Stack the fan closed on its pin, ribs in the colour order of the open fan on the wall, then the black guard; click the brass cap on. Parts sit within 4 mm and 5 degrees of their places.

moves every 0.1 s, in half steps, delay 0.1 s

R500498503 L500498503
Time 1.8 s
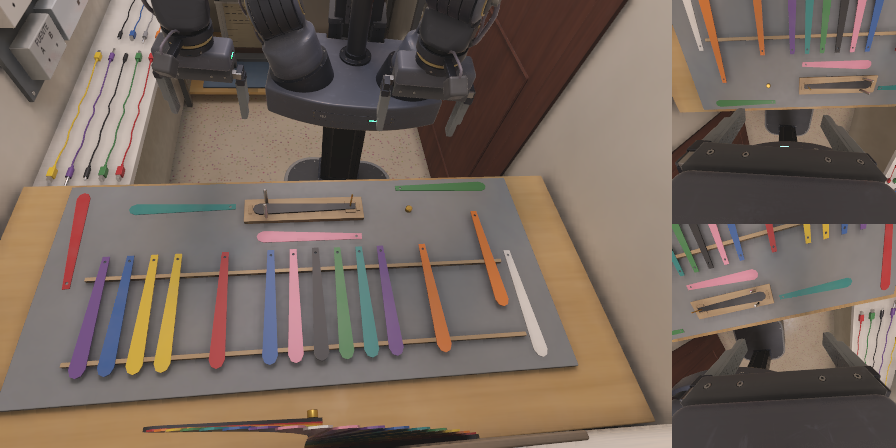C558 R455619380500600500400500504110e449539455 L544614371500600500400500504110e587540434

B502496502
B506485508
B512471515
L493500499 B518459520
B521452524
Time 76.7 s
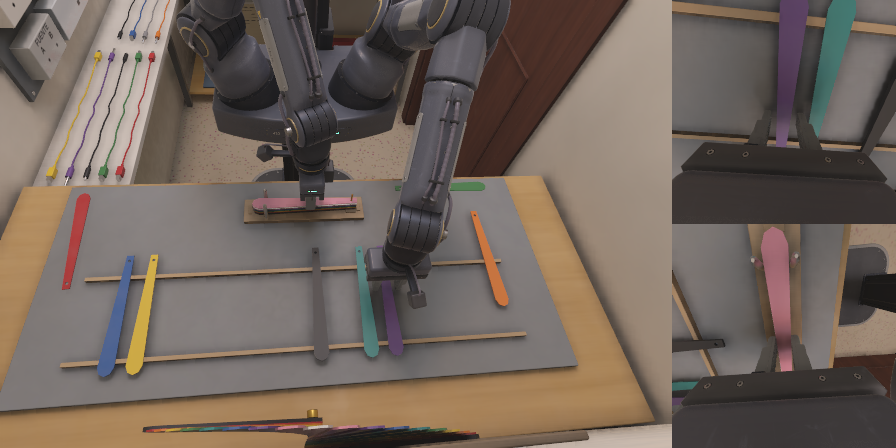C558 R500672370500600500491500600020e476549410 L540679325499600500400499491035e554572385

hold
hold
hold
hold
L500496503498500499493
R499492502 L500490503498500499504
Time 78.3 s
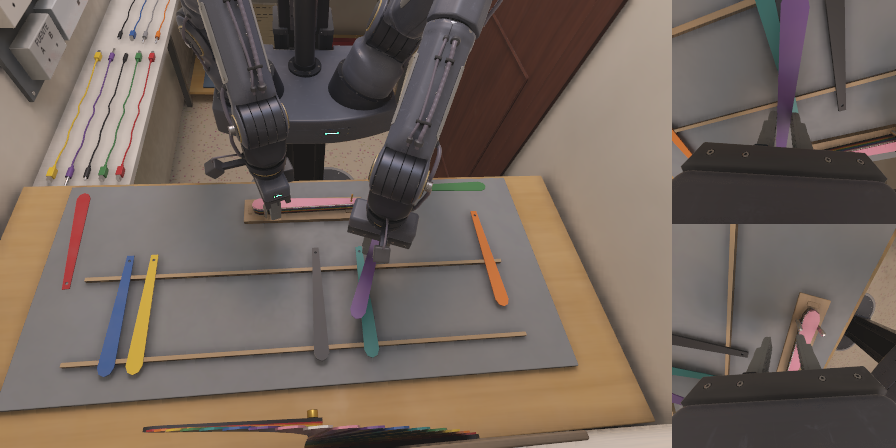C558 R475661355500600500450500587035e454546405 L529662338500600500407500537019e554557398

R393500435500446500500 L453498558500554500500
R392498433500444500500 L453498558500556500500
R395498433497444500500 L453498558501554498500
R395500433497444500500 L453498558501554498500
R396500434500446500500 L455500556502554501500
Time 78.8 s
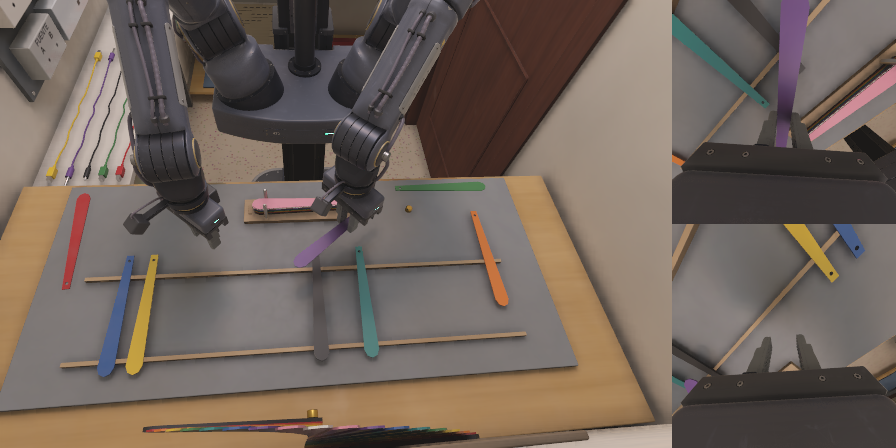C558 R446661336500600500414501551035e435552395 L516662354501600500438501578019e553553402

R395500433500446500500 L455500556502554501500
R396502434499446502500 L456498554500552500500
R405514439499450502500 L460498550500546500500
R415526446499454502500 L466500545500540500500
R431540458499464502500 L472504534502532501500
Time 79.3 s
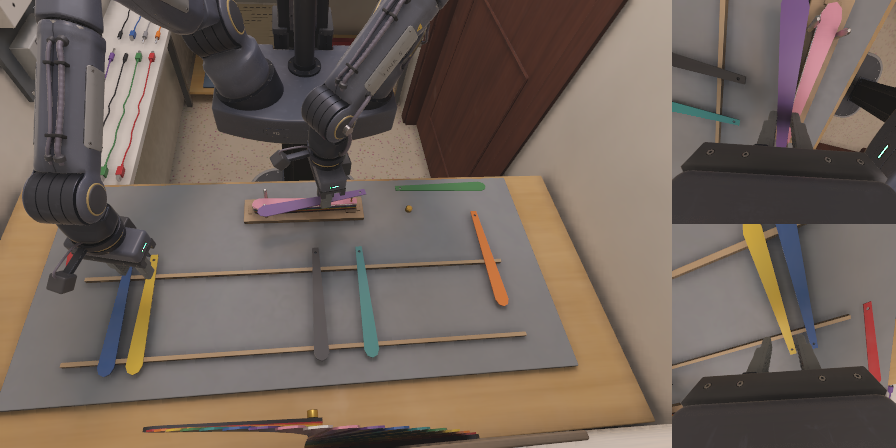C558 R418665318500600500400500505035e421565385 L505662367501600499480501598019e551551404

R456546472498476499500 L484506523502522501500
R477538484498486499500 L492508514500512500500
R492522494499494502500 L497506507500504500500
R500508500 L501504506
hold
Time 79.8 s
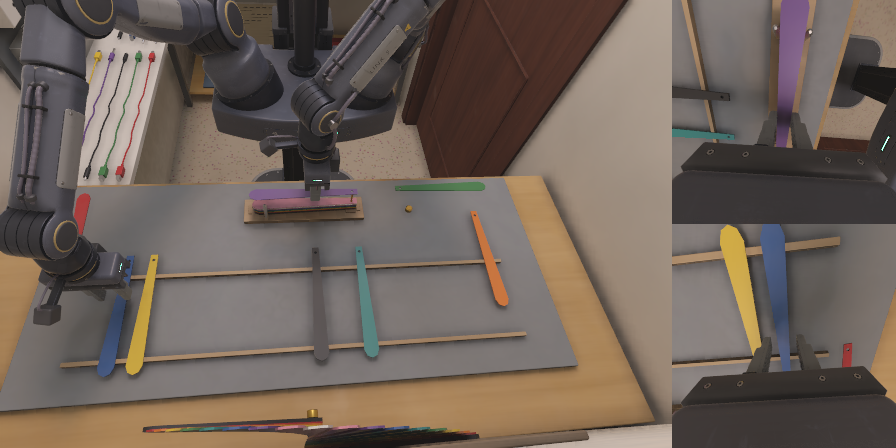C558 R411673314500600500400500492035e418573381 L502664371500600500491500600019e550552403

hold
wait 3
L504500501
R503496503
hold
R502498501
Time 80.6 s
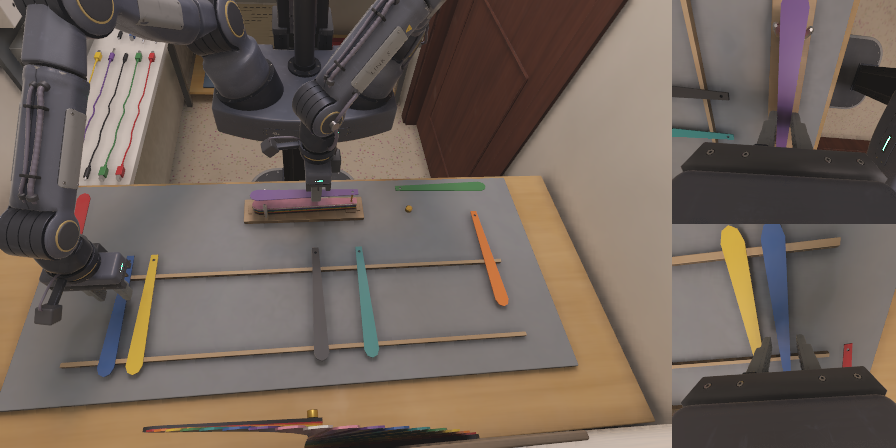C558 R411673314500600500400500492035e418573381 L503664371500600500491500600019e550552403

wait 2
R502504501 L502500501
R503508503 L500504503
R503514503500498500500 L500506503
R500518503 L502506504
R500516503 L503508503
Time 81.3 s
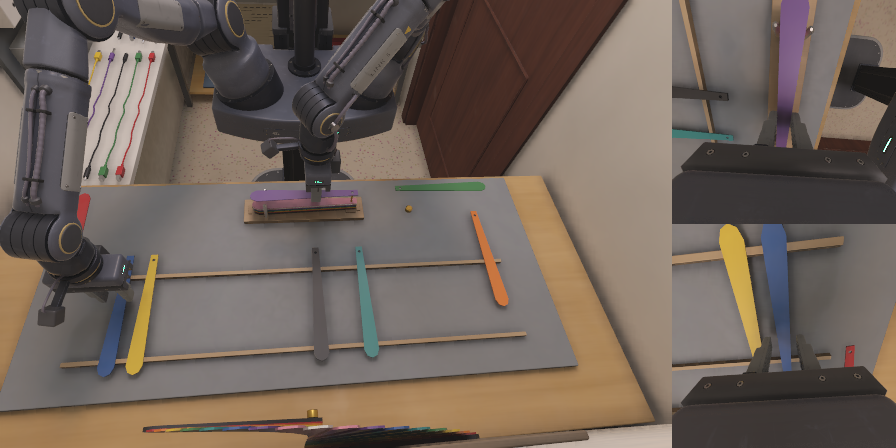C558 R412676314500600500400500491035e418575380 L503665371500600500491500600019e550552403

R502512501 L502510501
R502506501 L500518503
R502502501 L500524503
L502522501
L502516501
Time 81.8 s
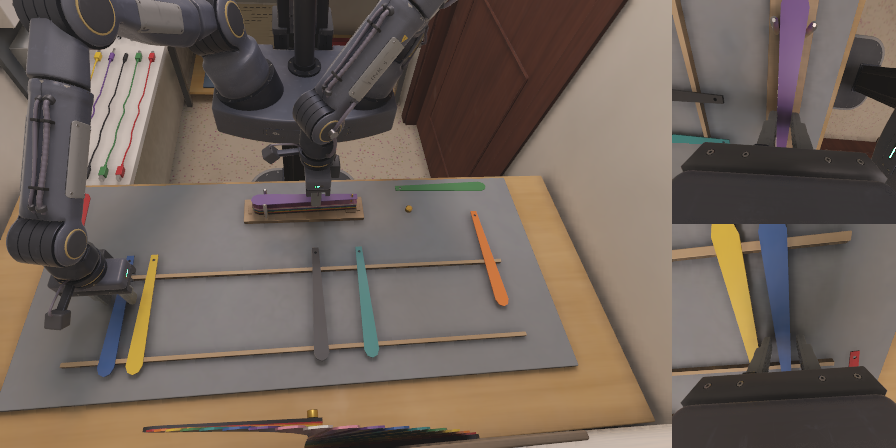C558 R412679314500600500400500491035e418576379 L503670371500600500491500600019e548555400

hold
hold
hold
R500498503500500500479 L502498501500502500516
hold
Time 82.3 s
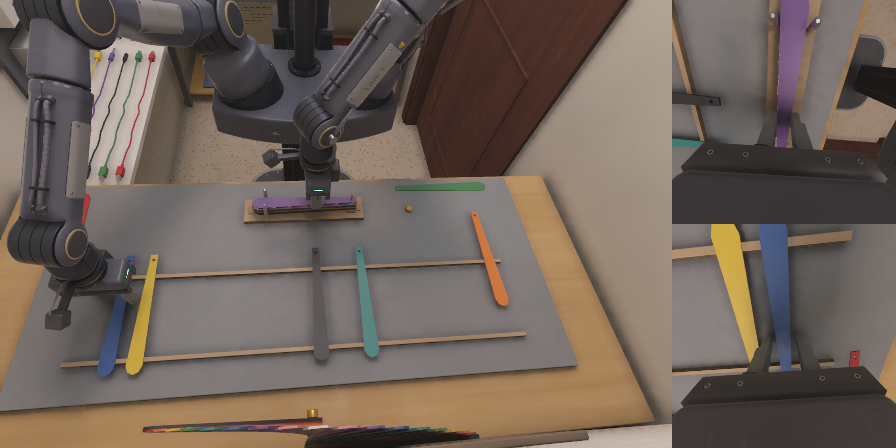C558 R411679314500600500400500491035e418576379 L503671371500600500492500600019e547555400

hold
hold
hold
hold
R502494501 L500496503
R503486503500500500493 L500488503
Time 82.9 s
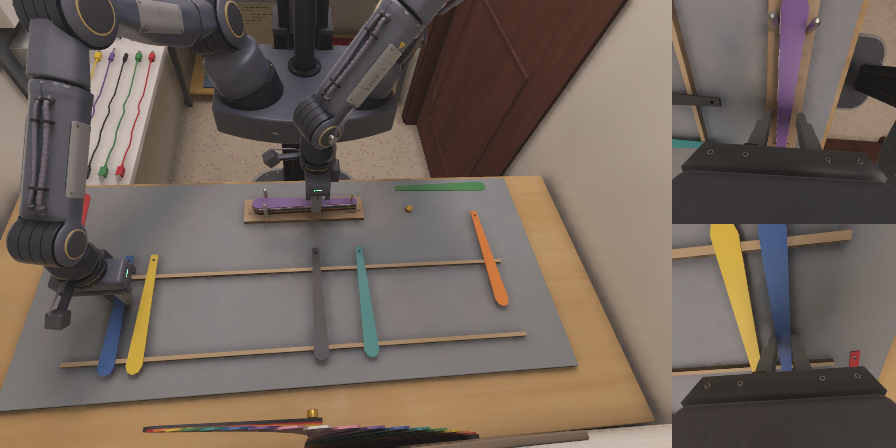C558 R411679314500600500400500491019e418576379 L503671371500600500492500600035e548555400

R505470504500502500504 L502476501
R509454508500504500500 L503464500499498502500
R521442515500510500500 L505460497499494502500
R540440527500520500500 L509464489500488500500
R561448539500530500500 L515474479500476500500
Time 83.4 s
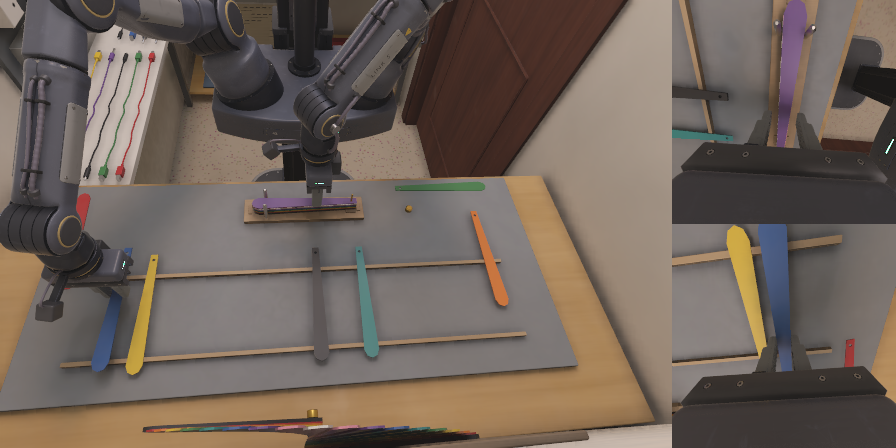C558 R416666317500600500400500500019e420567384 L503663369500600500487500599035e551552404

R581466553500540500500 L521488468500466500500
R596480562500546500500 L527498457500458500500
R601492566500550500500 L531500448500450500500
R607498568500552500500 L534498445500444500500
R608498570500554500500 L535498444498442499500
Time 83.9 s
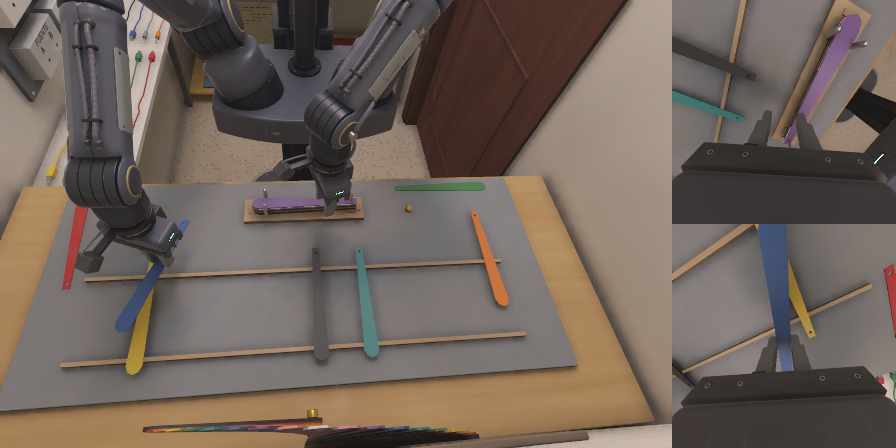C558 R442662333500600499409500542019e434554394 L510661357500600501447499585035e551553402

R608498570501554498500 L535500441498444499500
R606498570501554498500e555478527 L534500442500444500500
R606498570500554500500e558482527 L534498442499444502500e502520478
R607498568500554500500 L534498442497444500500e502520478
R605498567501554498500 L534500445498444499500
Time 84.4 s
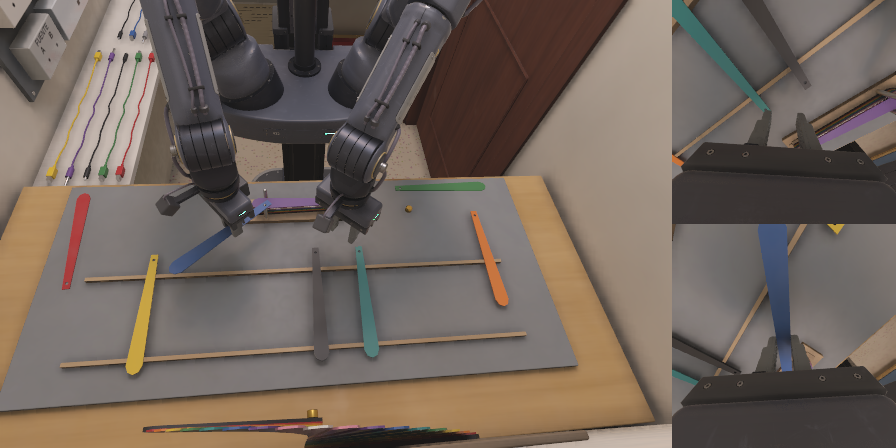C558 R469662349500600499437500578019e450547402 L519661342500600500414500550035e551558397

R604498569501554498500 L532502444500444500500
R602500567500552500500 L530510447500446500500
R592500561500546500500 L526524455500454500500
R577500552501538498500 L521536461498462499500
R558504539501530498500 L518544471497472500500
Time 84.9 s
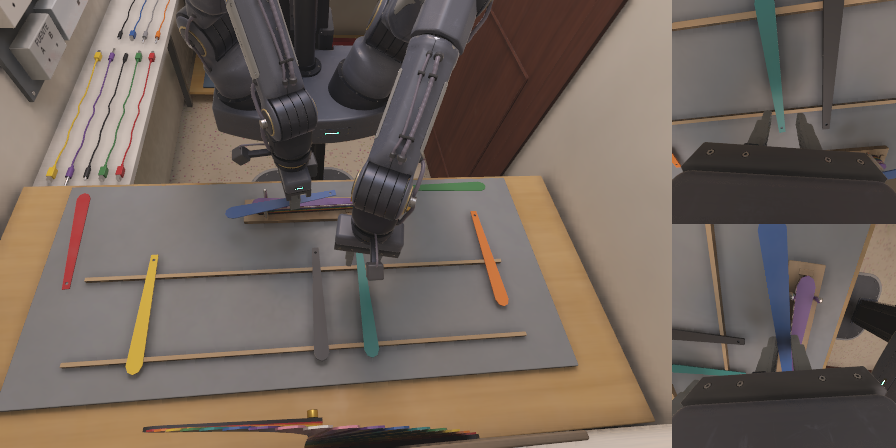C558 R498662368500600500482500598019e469545413 L528666326500600500400500500035e548566389

R535506523500520500500 L510538485499482502500
R517508511 L502526494500492500500
R506506505500504500500 L500514497
hold
hold
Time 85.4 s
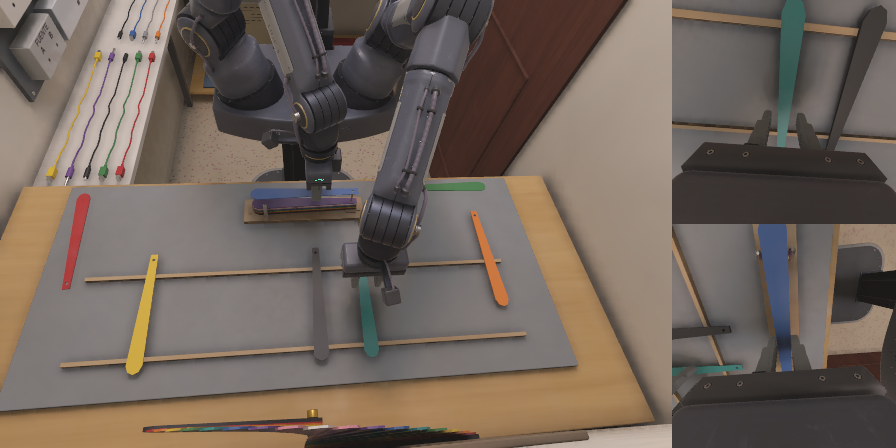C558 R503664371500600500492500600019e474546414 L529673324500600500400500492035e548570386

hold
hold
hold
R496500502 L496498502
hold
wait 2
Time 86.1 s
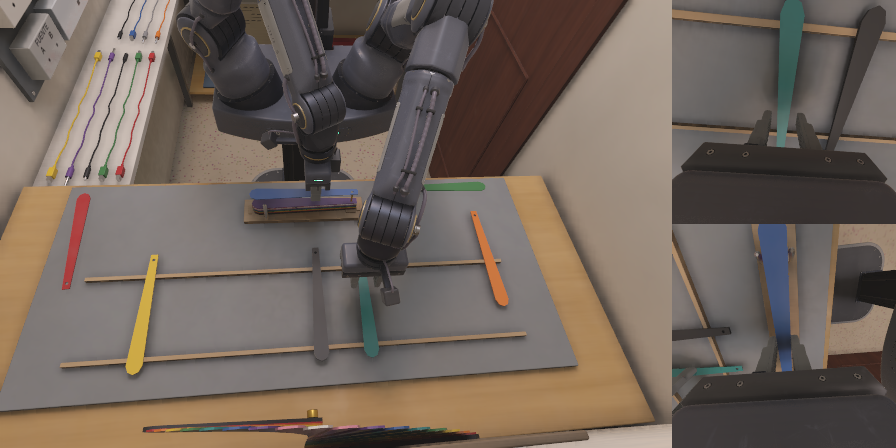C558 R502664371500600500492500600019e474546414 L529673324500600500400500492035e548570386

R500502503 L500504503
R502504501 L500510503
R502506501 L500516503
R499506502 L499518502
R499508502 L499516502
R499510502 L499512502
